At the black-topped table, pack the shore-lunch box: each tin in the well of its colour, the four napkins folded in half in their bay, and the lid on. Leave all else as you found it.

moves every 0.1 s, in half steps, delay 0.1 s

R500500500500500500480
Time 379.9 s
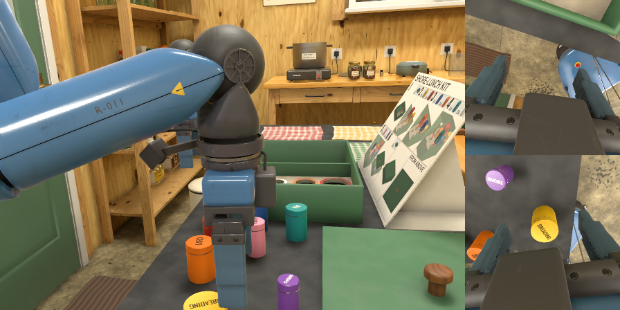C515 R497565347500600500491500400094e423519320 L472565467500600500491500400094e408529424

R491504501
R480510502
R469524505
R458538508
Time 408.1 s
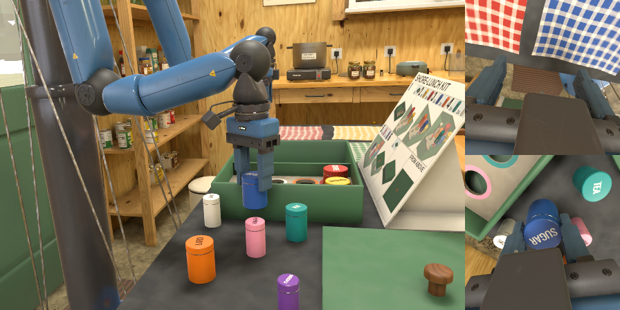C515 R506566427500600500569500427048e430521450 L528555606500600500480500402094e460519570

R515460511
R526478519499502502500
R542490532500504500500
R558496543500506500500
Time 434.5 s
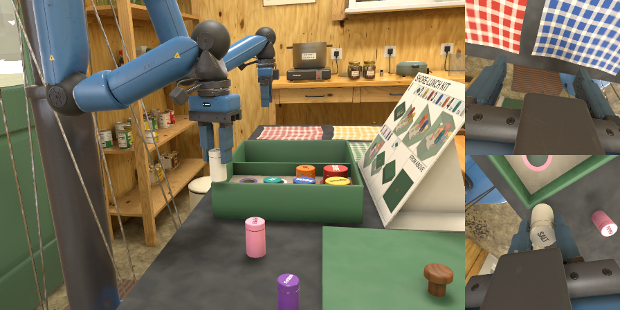C515 R490558441500600499584500445033e413522454 L527555606500600500480500402094e460519569

R566500569502508501500
R568502570500508500500
R570502570501510498500
R568500570501510498500
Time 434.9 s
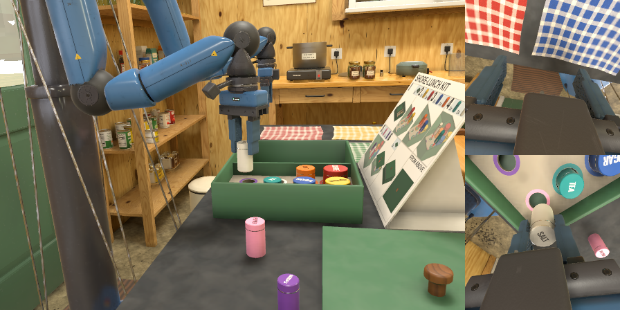C515 R505558456499600499580500440033e426522453 L528555606500600500480500402094e460519569

R565500567501510498500
R561502561503510499500
R546510546
R529522528500502500500
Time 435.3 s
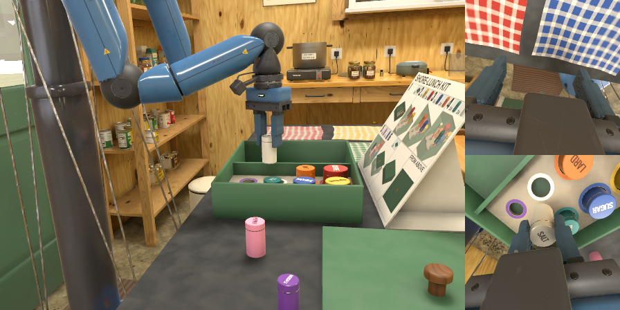C515 R519559470500600500575500434033e441519457 L528555606500600500480500402094e460519569

R515540513
R505552506
R499546502
R500534500
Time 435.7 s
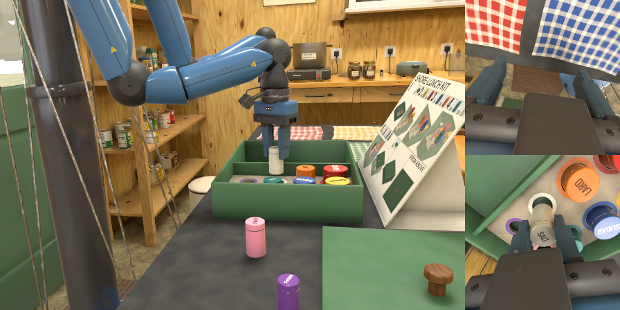C515 R522568473500600500575500434033e444518458 L528555606500600500480500402094e460519569

R500518500
hold
hold
hold
R501500498
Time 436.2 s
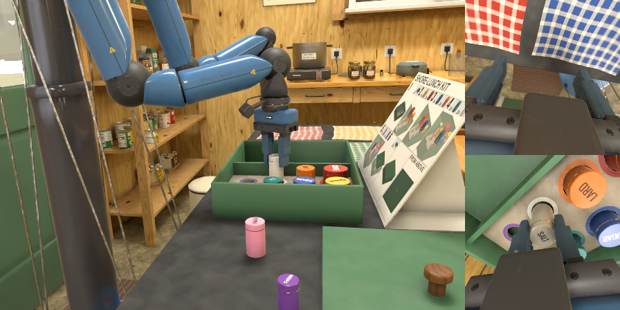C515 R522572473500600500575500434033e443519458 L528555606500600500480500402094e460519569

hold
R500502500
R500506500
R498510499
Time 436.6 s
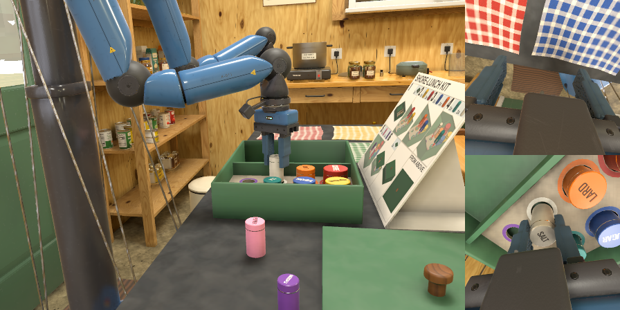C515 R522572473500600500575500434033e443519458 L528555606500600500480500402094e460519570

R498514499
R500518500
R500522500
R500520500
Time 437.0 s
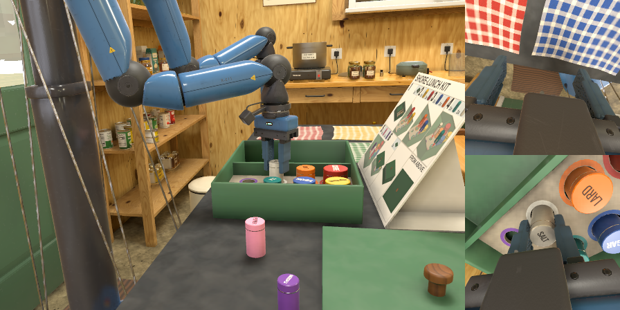C515 R522576473500600500575500434033e443519458 L528555606500600500480500402094e460519570

R500516500
hold
hold
hold
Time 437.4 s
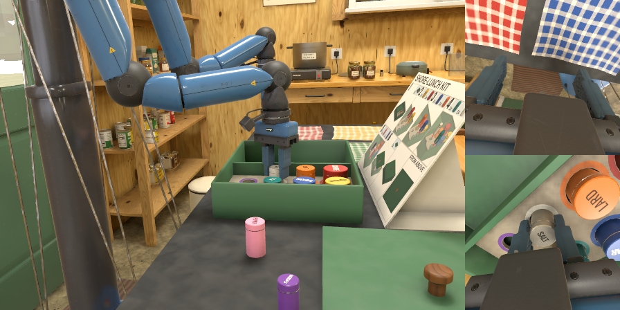C515 R522579473500600500575500434033e443519458 L528555606500600500480500402094e460519569

R500500500500500500514
hold
hold
hold
hold
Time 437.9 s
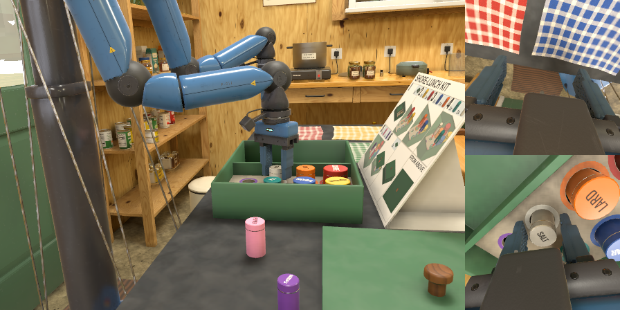C515 R522579473500600500575500434047e443519458 L528555606500600500480500402094e460519569

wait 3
R498478499
R498454499
R499440497
R499436491
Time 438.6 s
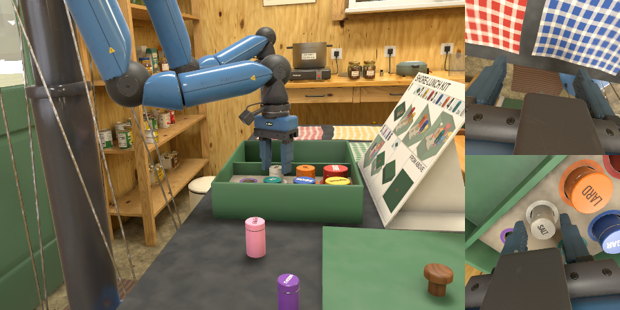C515 R522574473500600500575500434047e443519458 L528555606500600500480500402094e460519570

R496450480
R490470465500502500500
R484488443500506500500
R481496421500508500500
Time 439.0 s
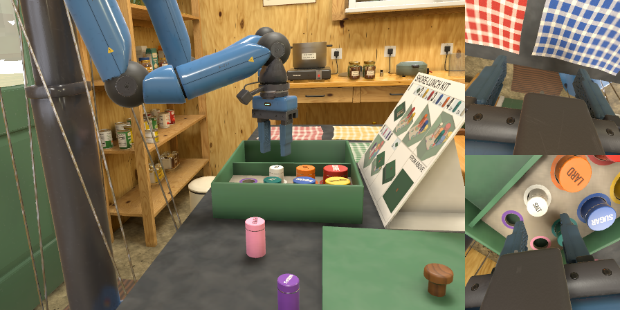C515 R520563469500600500575500434047e442519457 L528555606500600500480500402094e460519570

R476500409499508502500
R476502404500506500500
R476502402500506500500
R478502403500508500500
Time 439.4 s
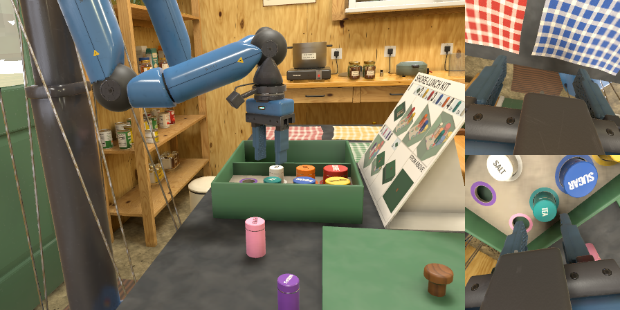C515 R516563449500600500571500430047e437520452 L528555606500600500480500402094e460519570

R477502405498508499500
R477502405497506501500
R476502402497506501500
R478502403498508499500
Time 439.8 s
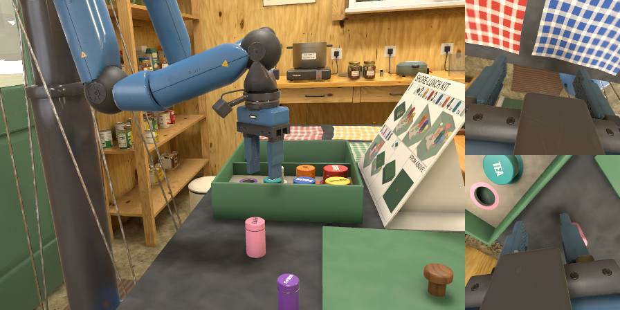C515 R511564428500600500567500426047e435521449 L528555606500600500480500402094e460519570

R479504414500508500500
R483508428500506500500
R487520448
R494534467497502501500
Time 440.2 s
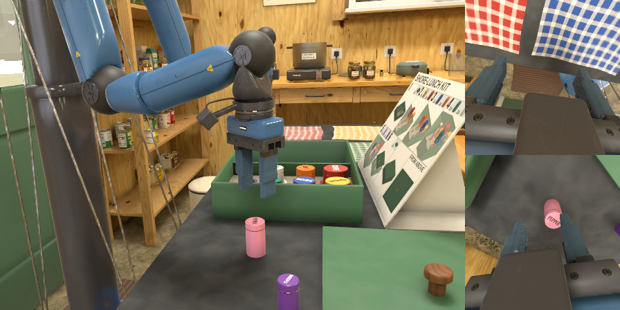C515 R506565409500600501563501422047e436520444 L528555606500600500480500402094e460519570

R497552484
R499566496
R500558500
R500538500
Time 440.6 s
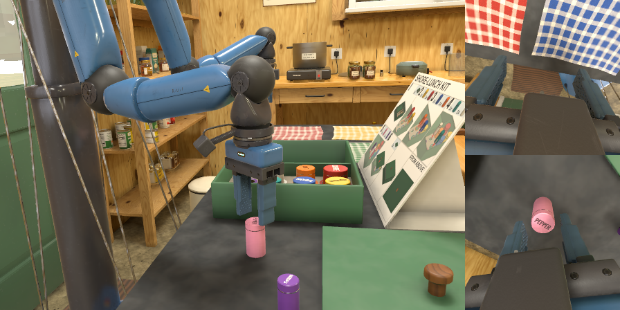C515 R505576404499600500562500422047e436520443 L528555606500600500480500402094e460519569

R500518500
hold
hold
hold
hold
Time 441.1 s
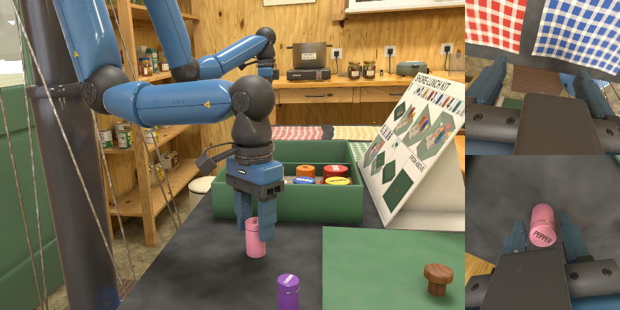C515 R505581404500600500562500422047e436520444 L528555606500600500480500402094e460519569

R500500500501500498494
hold
R498498499500500500500
hold
R499500502
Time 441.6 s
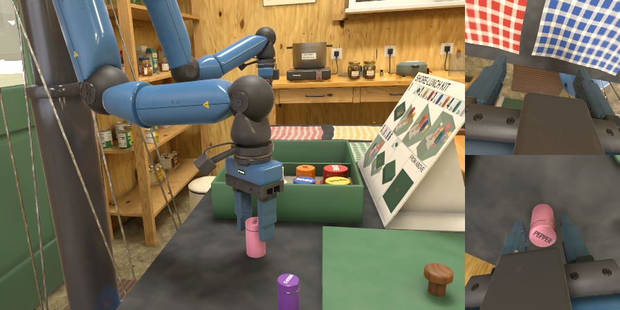C515 R505581404500600500562500422045e435520444 L528555606500600500480500402094e460519569

R499500502500500500494
R500500500
R500500500500500500494
hold
